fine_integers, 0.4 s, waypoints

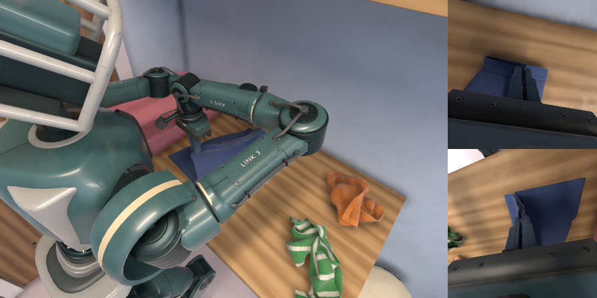R 310 1 940, 0 -6 -100, 7 100 -6, 3. L 628 -22 849, 45 -7 -89, -7 -100 4, 4. Base. Camera -5 -410 1475, 51 47 -72, 69 -72 2
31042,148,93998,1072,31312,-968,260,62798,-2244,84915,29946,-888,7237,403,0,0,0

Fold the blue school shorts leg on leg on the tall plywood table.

31392,3101,92217,1151,31123,-3698,0,63167,-1289,84122,28601,-482,6661,0,0,-5,-1
